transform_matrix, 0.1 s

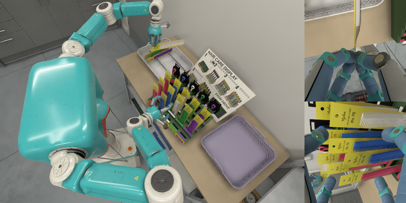R 435 -45 284, 76 51 -40, -59 31 -74, 87, tips 0 -51 123, 51 0 123, 0 50 123, -50 0 123. L 490 390 300, -5 -19 -98, 83 -55 7, 0, tips 0 6 123, 6 0 122, 0 -6 122, -6 0 123. Base. Camera 276 -353 981, 14 44 -89, 97 -23 4
right matrix: 0.252 -0.593 0.764 0.435 -0.803 0.312 0.507 -0.045 -0.539 -0.742 -0.398 0.284; gripper: 0.087; thumb: 0.000 -0.051 0.123; index: 0.051 0.000 0.123; middle: 0.000 0.050 0.123; ring: -0.050 0.000 0.123
left matrix: 0.555 0.830 -0.051 0.490 0.810 -0.554 -0.193 0.390 -0.188 0.066 -0.980 0.300; gripper: 0.000; thumb: 0.000 0.006 0.123; index: 0.006 0.000 0.122; middle: 0.000 -0.006 0.122; ring: -0.006 0.000 0.123
base: 0.000 0.000 0.000

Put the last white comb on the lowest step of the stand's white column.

right matrix: -0.014 -0.711 0.703 0.443 -0.646 0.543 0.537 -0.060 -0.764 -0.447 -0.466 0.318; gripper: 0.088; ring: -0.051 0.000 0.123
left matrix: 0.607 0.791 -0.078 0.480 0.747 -0.601 -0.284 0.348 -0.272 0.114 -0.956 0.351; thumb: 0.000 -0.015 0.108; index: -0.021 0.000 0.099; middle: 0.000 0.020 0.100; ring: 0.022 0.000 0.100
